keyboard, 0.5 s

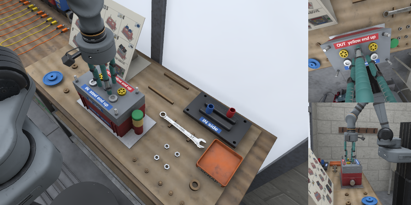R -150 532 460, 1 100 1, 98 -1 -20, 43. Base. Camera 1560, 2 81 59, 100 -2 0

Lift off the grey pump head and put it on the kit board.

> f6 x10
